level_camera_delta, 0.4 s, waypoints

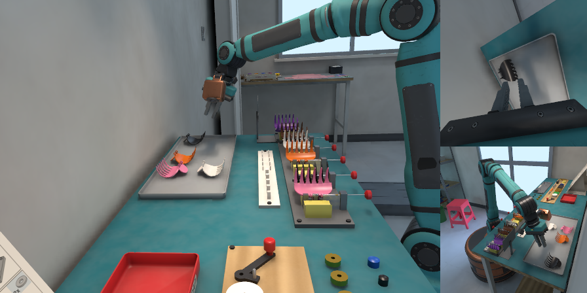R -49 248 1232, -40 91 9, 88 41 -25, 19. Camera 365, -2 29 96, 100 5 0

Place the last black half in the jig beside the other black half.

R468580508499487501500
